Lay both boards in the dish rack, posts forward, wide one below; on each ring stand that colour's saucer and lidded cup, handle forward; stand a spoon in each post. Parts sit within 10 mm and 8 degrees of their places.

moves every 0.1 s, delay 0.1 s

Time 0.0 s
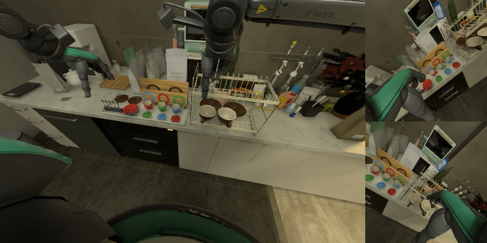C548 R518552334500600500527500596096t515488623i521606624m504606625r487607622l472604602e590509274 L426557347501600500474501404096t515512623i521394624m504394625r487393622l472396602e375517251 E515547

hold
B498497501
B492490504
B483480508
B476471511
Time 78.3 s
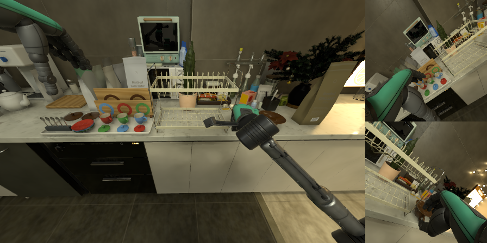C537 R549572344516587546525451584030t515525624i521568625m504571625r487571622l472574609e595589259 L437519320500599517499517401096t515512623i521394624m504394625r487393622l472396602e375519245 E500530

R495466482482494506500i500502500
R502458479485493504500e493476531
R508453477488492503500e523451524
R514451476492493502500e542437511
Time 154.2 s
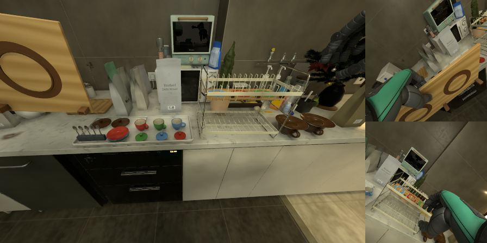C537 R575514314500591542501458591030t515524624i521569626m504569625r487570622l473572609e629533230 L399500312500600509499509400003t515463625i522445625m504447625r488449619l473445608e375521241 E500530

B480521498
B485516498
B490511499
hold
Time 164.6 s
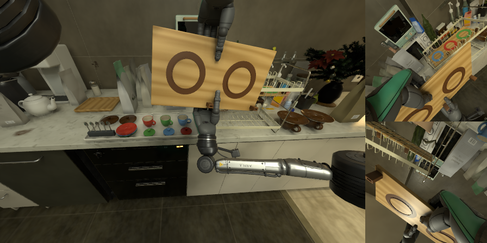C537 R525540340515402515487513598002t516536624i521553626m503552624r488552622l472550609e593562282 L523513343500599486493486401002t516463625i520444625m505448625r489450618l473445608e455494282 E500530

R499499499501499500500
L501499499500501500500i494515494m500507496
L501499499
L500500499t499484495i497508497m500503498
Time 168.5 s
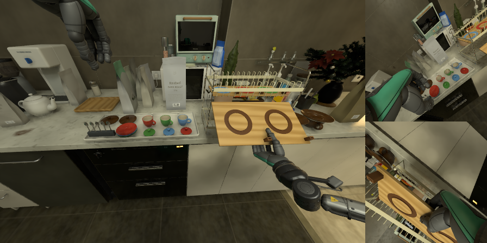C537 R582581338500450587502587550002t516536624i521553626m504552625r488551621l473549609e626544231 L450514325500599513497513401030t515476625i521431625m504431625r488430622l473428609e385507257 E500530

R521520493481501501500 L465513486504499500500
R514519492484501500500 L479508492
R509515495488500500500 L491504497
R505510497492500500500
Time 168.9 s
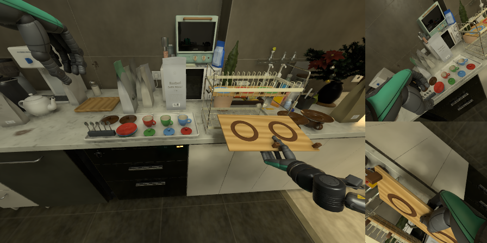C537 R590590336501473596502596527002t516536624i521553626m504552624r488551621l473549609e627540222 L437519320500598518498518402030t515476625i521431625m504431625r488430622l473428609e376519246 E500530

hold
Rm500495498r500497499
hold
hold
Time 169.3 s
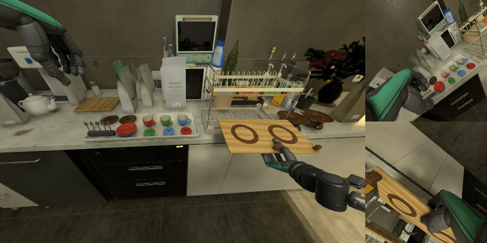C537 R590592335501479598502598521002t516536624i521553626m504553625r488551622l473549609e627540221 L437519320500599517498517401030t515476625i521431625m504431625r488430622l473428609e376519246 E500530

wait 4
R500498500 L499499499
hold
R500498500
hold
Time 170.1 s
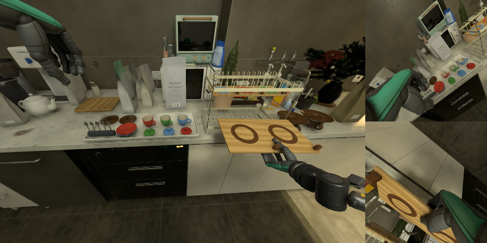C537 R590592335501479598502598521002t516536624i521553626m504553625r487551622l473549609e627540221 L437519320500599517498517401030t515476625i521431625m504431625r488430622l473428609e376519246 E500530

hold
R497504515498501498500
R496509529495502497500
R495511540495502497500
R497510542496501497500
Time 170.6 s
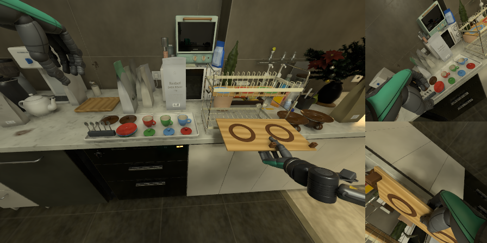C537 R590594341502482598504598518002t516536624i521553626m504553625r487551622l472549609e627542228 L437518320500598517498517402030t515476625i521431625m504431625r488430622l473428609e376519246 E500530

R498508542t504538480i497470483m500495499r501496498l499499499
R499507540499500500500
R499506539499500501500e490506533
R499506537e489505531
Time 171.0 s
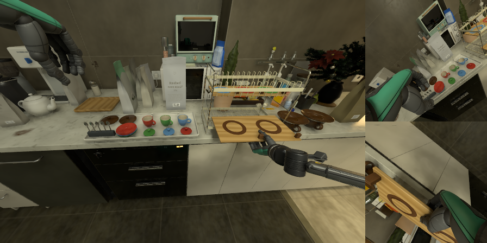C537 R589598357502486599507599514002t515536624i521553626m504553626r488551622l472549609e624546243 L437519320500599517498517401030t515476625i521431625m504431625r488430622l473428609e376519246 E500530

R500505533499500500500e489503528
R500505527498500500500
R500502517497500500500m501495497l501500500
R500501507495500500500
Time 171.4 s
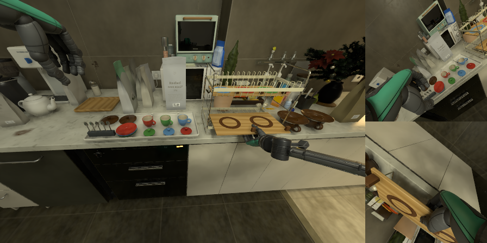C537 R589601371502488599507599512002t515535624i521552626m504553626r488551622l471549609e620548254 L437519320500599517498517401030t515476625i521431625m504431625r488430622l473428609e376519246 E500530

R500500501495500500500
R500500501495500500500
R499501501494500500500
R499502501494500500500
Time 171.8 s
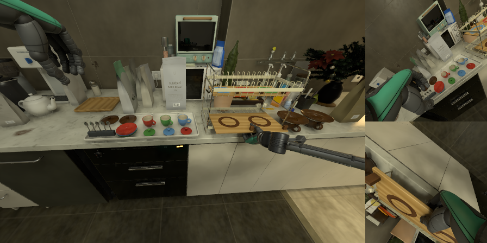C537 R589602373502495600507600505002t515535624i521552626m504552625r488551621l472549609e619547257 L437518320500598517498517402030t515476625i521431625m504431625r488430622l473428609e376519246 E500530

hold
Rt505539479i497472484m500497499r500498499l501499500
hold
hold
R500500501
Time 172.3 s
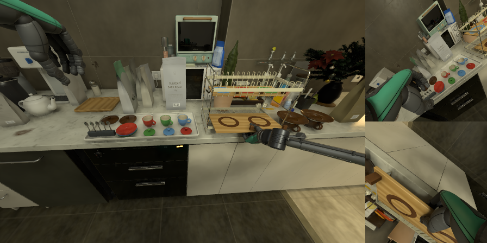C537 R589602374503500600507600500002t515535624i521551626m504552625r488551621l472549609e619546258 L437518320500598517498517402030t515476625i521431625m504431625r488430622l473428609e376519246 E500530

hold
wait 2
R500501501t503525490i498482492m500498499r500499500
Rt500504499i500497499m500499500r500499500
Rt500499500i500501500m500501500r500501500l500501500
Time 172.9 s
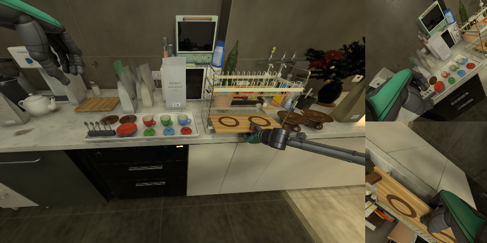C537 R589602373502500600507600500003t516534624i521552626m504552625r487551622l473549609e619546258 L437518320500598517498517402030t515476625i521431625m504431625r488430622l473428609e376519246 E500530

Rt500499500i500502500m500502500r500502500l499502500
Rt500500499i500503500m500503500r500503500l500503500
Rt500499499i500504500m500504500r500503500l500504500
Rt500495499i500513500m500510500r500508500l500509500
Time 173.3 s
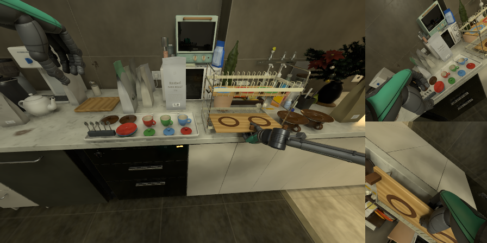C537 R589602373502500600507600500006t515532624i521553625m504553625r487553622l472551609e619546258 L437518320500599517498517402030t515476625i521431625m504431625r488430622l473428609e376519246 E500530

Rt500491500i500518500m500513500r500511500l499516500
Rt500495500i500519500m500516501r500511500l500512500
Rt500500501i499513500m500510501l500509500
Ri499506500m500503501
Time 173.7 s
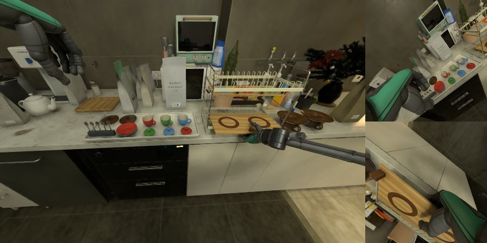C537 R589602374502500600507600500031t515525624i521572624m504569625r487566622l472566609e619546258 L437518320500599517498517401030t515476625i521431625m504431625r488430622l473428609e376519246 E500530

Rt500502500i500496501m500499501
Ri501493501m500497501
Rm500497500
Ri500497500
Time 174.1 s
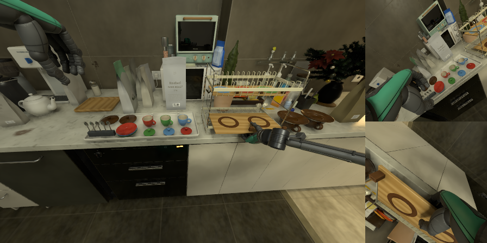C537 R589602374502500600507600500025t515527624i521568625m504567626r487567622l472568609e619546258 L437518320500599517498517402030t515476625i521431625m504431625r488430622l473428609e376519246 E500530

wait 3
R501500499
hold
hold
R500500500
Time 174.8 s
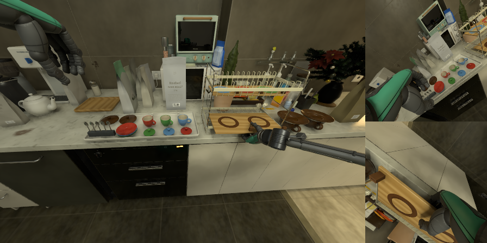C537 R589602373502500600507600500024t515527624i521567625m504567625r487567622l472568609e619546257 L437518320500599517498517401030t515476625i521431625m504431625r488430622l473428609e376519246 E500530

hold
R500500499
R500501489
R500502475
R500502463
R500500458499500500500
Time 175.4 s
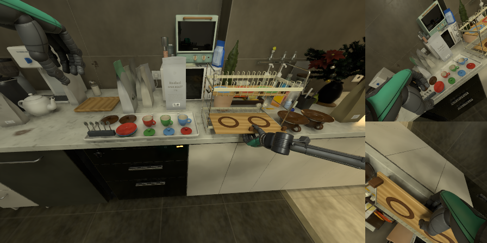C537 R589603367502500600507600500024t515527624i521567625m504567625r487567622l472568609e620546254 L437519320500599517498517401030t515476625i521431625m504431625r488430622l473428609e376519246 E500530

R500494465495500501500
R498487477489500503500
R497481490484499503500
R495478498482499504500
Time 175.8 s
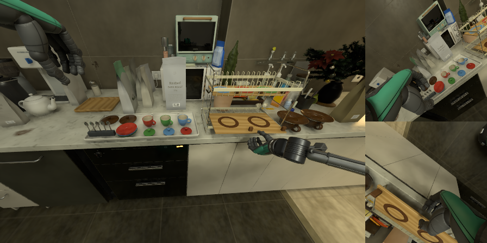C537 R589600355502510599505599490024t515527624i521566625m504567625r487567622l472568609e624544244 L437518320500599517498517402030t515476625i521431625m504431625r488430622l473428609e376519246 E500530

R496478503481499504500
R495479504482499504500
R496483503486499503500
R497487501490499502500
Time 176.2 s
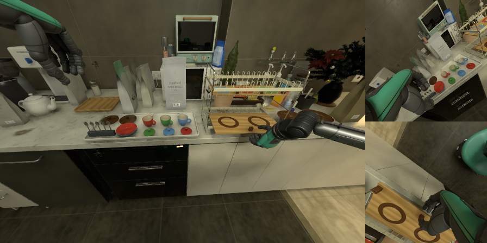C537 R587593355500534594500594466024t515527624i521566625m504567625r487567622l472568609e624540246 L437518320500599517498517401030t515476625i521431625m504431625r488430622l473428609e376519246 E500530

R498493501
R500497501498500501500
hold
R500499500
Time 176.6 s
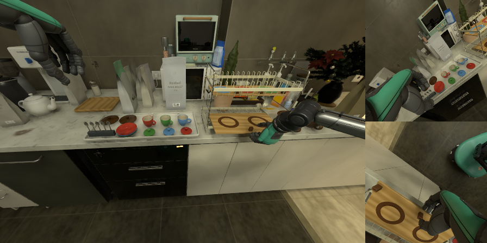C537 R587591355499540592499592460024t515527624i521566625m504567625r487567622l472568609e623539249 L437518320500599517498517402030t515476625i521431625m504431625r488430622l473428609e376519246 E500530

hold
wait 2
R499503509499500499500
R498506519
R497506524499500499500e490497523
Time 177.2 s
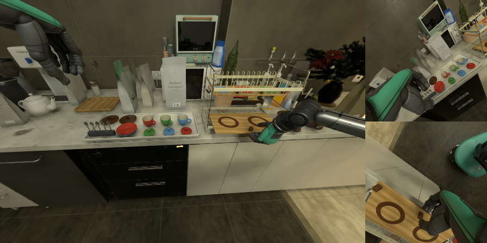C537 R587591356499540592499592460024t515527624i521566625m504567625r487567622l472568609e622539250 L437518320500599517498517402030t515476625i521431625m504431625r488430622l473428609e376519246 E500530

R498504524
R500501523
R501501522
R501500523
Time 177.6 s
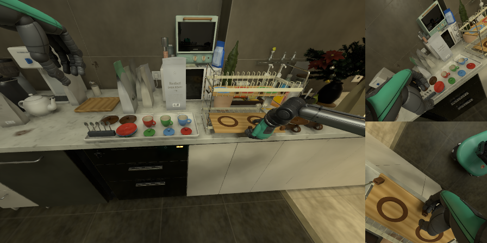C537 R586594366500541591500591459024t515527624i521566625m504566625r487567622l472568609e619539259 L437519320500599517498517401030t515476625i521431625m504431625r488430622l473428609e376519246 E500530

R500500523
R500500523
R500500522
R500500518
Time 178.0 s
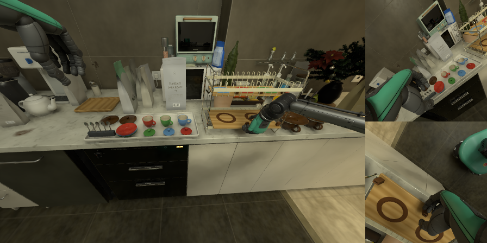C537 R587594375500541591500591459024t515527624i521566625m504567625r487567622l472568609e614539266 L437519320500599517498517402030t515476625i521431625m504431625r488430622l473428609e376519246 E500530

R500499514
hold
R500499503
Rm500499500
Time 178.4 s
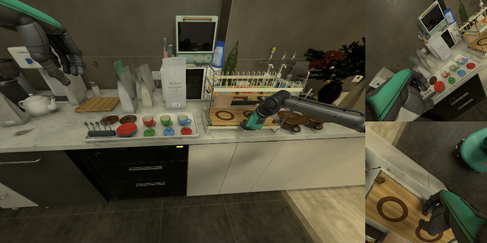C537 R587594381500541591500591459024t515527624i521566625m504567625r487567622l472568609e611539270 L437519320500599517498517402030t515476625i521431625m504431625r488430622l473428609e376519246 E500530

hold
hold
R500497489
R500494479
R501491471
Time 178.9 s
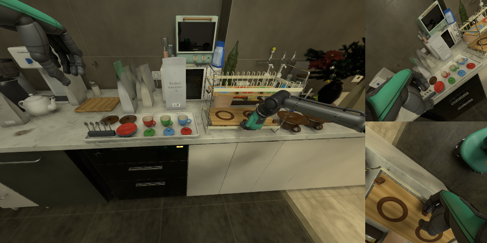C537 R587594380500541591500591459024t515527624i521566625m504566625r487567622l472568609e612539269 L437519320500599517498517401030t515476625i521431625m504431625r488430622l473428609e376519246 E500530

R501491470
R501492473
R500494479
R500497488e505496491
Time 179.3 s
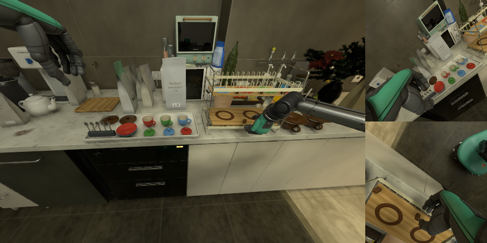C537 R587590368500541591500591459024t515527624i521566625m504566625r487567622l472568609e618539260 L437519320500599517498517402030t515476625i521431625m504431625r488430622l473428609e376519246 E500530

hold
hold
hold
hold
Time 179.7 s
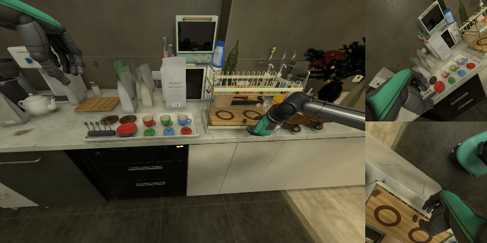C537 R587589365500541591500591459024t515527624i521566625m504566625r487567622l472568609e619537258 L437519320500599517498517401030t515476625i521431625m504431625r488430622l473428609e376519246 E500530

hold
Rt500499501i500502501m500501500
Rt499491502i501511502m500507501r500495498l501499500
Rt499477502i502525502m501520502r501482485l504487495
Rt500468499i502529499m502531501r503472464l507472479
Rt501471497i502526497m502531499r502481455l506473460
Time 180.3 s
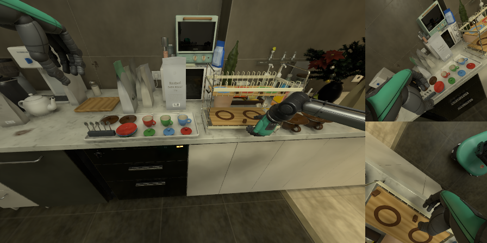C537 R587589365500541591500591459045t514517626i522580628m504575627r488558617l474564608e619537258 L437519320500599517498517401030t515476625i521431625m504431625r488430622l473428609e376519246 E500530

Rr501495467l502486462
Rt500492498r500501482l500499475
Rm500503499
Ri500501500r500501497
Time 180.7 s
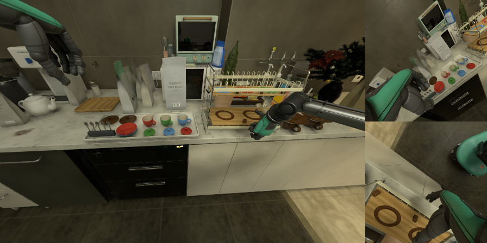C537 R587589365500541591500591459096t515489623i524605624m506605626r490540570l479538564e619537258 L437519320500599517498517401030t515476625i521431625m504431625r488430622l473428609e376519246 E500530

R500496496t500505501i500491501m500495499r500500498l500500498
R500490489t500511501i500485501m500489500r500500499
R500485484t500512501i500487500m500488500
R500486484t500512500i500489500m500487500
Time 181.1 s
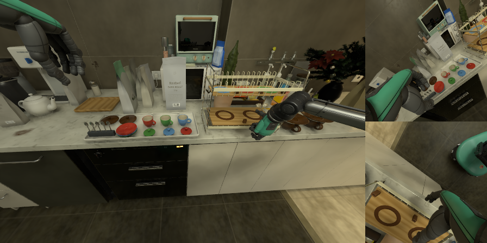C537 R587587362500541591500591459084t515496624i524593625m506598625r490540566l478539560e620537254 L437519320500599517498517401030t515476625i521431625m504431625r488430622l473428609e376519246 E500530

R500490489t500512500i500488500m500488500
R500495495t500512500i500488500m500488500
Rt500512500i500488500m500488500
Rt500511500i500488500m500488500
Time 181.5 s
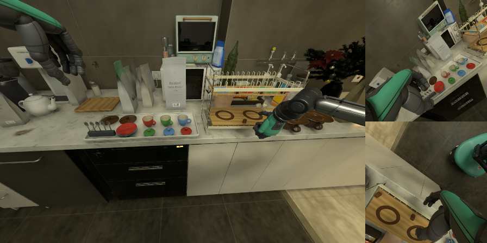C537 R587583359500541591500591459055t515511624i524579625m506582625r490540566l478539560e621537252 L437519320500599517498517402030t515476625i521431625m504431625r488430622l473428609e376519246 E500530

Rt500510500i500489500m500488500
Rt500509500i500495500m500490500
Rt500508500i500497500m500495500
Rt500503500m500497500
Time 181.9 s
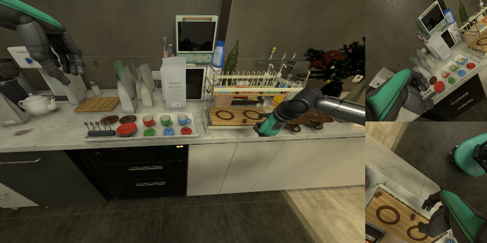C537 R587583359500541591500591459029t515523625i524567625m506568625r490540566l478539560e621537252 L437519320500599517498517401030t515476625i521431625m504431625r488430622l473428609e376519246 E500530

Rt500502500i500498500
Rt501510497i499494498m500494498r500500498l501501498 B500495500
Rt500501500i500501500m501500500r500501500l501500500 B501486500
R501500500i500502500m500501500r500500501 B502474500
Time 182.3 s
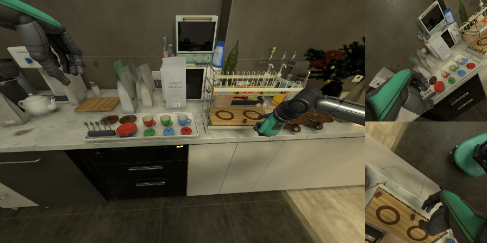C537 R587583359500541591500591459018t516531623i523563624m506564624r490540565l479539559e623537252 L437519320500599517498517401030t515476625i521431625m504431625r488430622l473428609e378519246 E500530

R504502500500500500500r500500501 B502463500
Rt500499500 B502454500
R504501500 B503447500
B504442500
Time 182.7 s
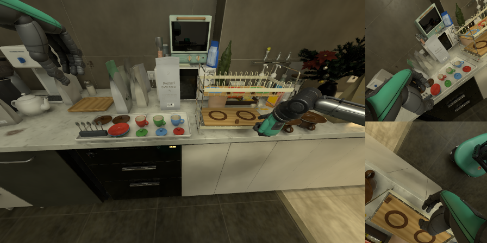C537 R587584359500541591500591459024t515527624i524566625m506566625r490540566l479539560e624537253 L437519320500599517498517401030t515476625i521431625m504431625r488430622l473428609e379519246 E500530

B504439500
L500500501 B504437501
B504437501
B504439500
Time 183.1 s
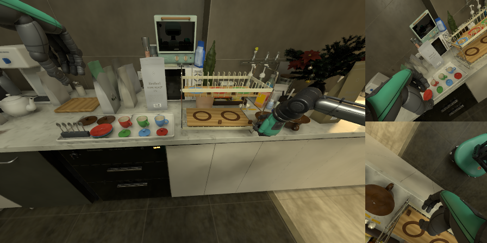C537 R587583359500541591500591459024t515528624i524566625m506566625r490540566l479539560e622537252 L437519320500599517498517401030t515476625i521431625m504431625r488430622l473428609e376519246 E500530

B503443500
B503450500
B502458500
B502467500
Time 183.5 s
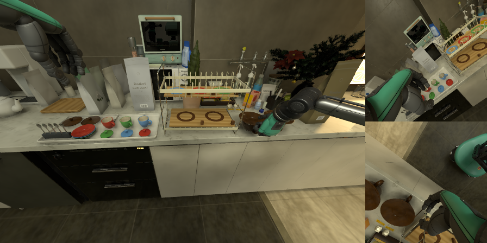C537 R587584359500541591500591459024t515528624i524566625m506566625r490540566l479539560e621537252 L437518320500599517498517401030t515476625i521431625m504431625r488430622l473428609e375519246 E500530

B501477500
B501489500
hold
hold
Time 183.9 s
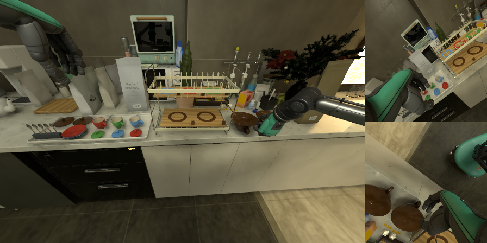C537 R586584359500541591500591459024t515528624i524566625m506566625r490540566l479539560e620537252 L437518320499599517498517401030t515476625i521431625m504431625r488430622l473428609e374519246 E500530

hold
hold
hold
hold
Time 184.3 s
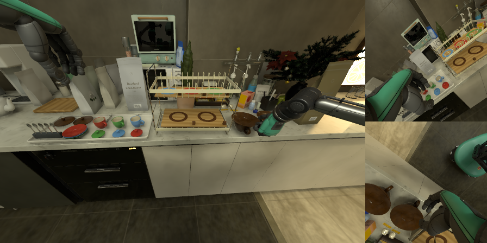C537 R587583359500541591501591459024t515528624i524566625m506566625r490540566l479539560e622537252 L437519320500599517498517402030t515476625i521431625m504431625r488430622l473428609e376519246 E500530

hold
hold
hold
hold
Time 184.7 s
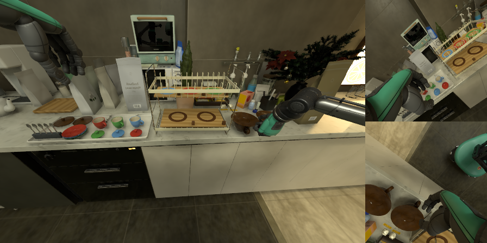C537 R587583359500541591500591459024t515528624i524566625m506566625r490540566l479539560e622537252 L437519320500599517498517401030t515476625i521431625m504431625r488430622l473428609e376519246 E500530

hold
R501500500500501500500
R502500500500502500500
R503501500501505501500
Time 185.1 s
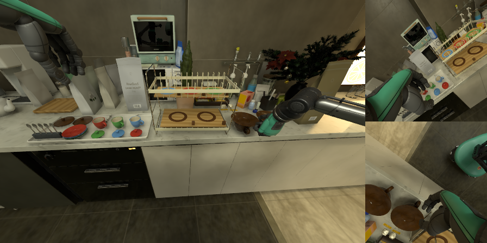C537 R587583359500541591500591459024t515528624i524566625m506566625r490540566l479539560e621537252 L437519320500599517498517401030t515476625i521431625m504431625r488430622l473428609e376519246 E500530

R504502501502507501500
R506503501502510502500
R508503501502512502500
R510503501503514503500
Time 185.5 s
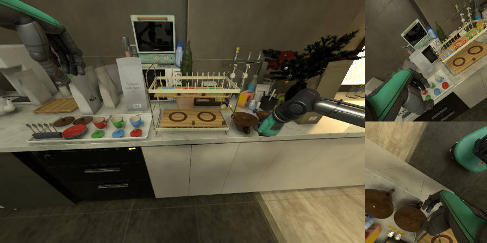C537 R589584359508539592495592461024t515528624i524566625m506566625r490540566l479539560e621537253 L437519320500599517498517402030t515476625i521431625m504431625r488430622l473428609e376519246 E500530

R510503502504516503500e499507502
R511503501506518504500
R512504501507520504500
R513503501508522505500
